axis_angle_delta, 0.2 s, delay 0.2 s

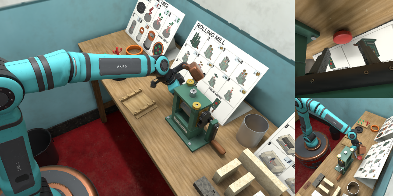R 814 -107 58, 52 -33 -79, 54 84 0, 68. Camera 226 -553 800, 43 53 -73, 77 -64 0

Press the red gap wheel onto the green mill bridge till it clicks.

position: 0.7 -0.5 -2.1
